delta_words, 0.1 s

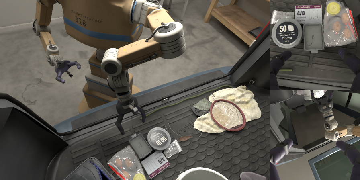R -281 632 528, 62 -34 -71, 66 -27 70, 85, tips 0 -51 146, 0 50 147. L 35 666 277, 27 86 -42, -84 0 -55, 92, tips 0 54 146, 0 -54 147. Camera 800, 5 82 57, 100 -6 0

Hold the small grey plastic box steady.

R tipaway 0 open 1t500499500i500500500 L right 2 down 12 near 1 open 1t500500500i500500500
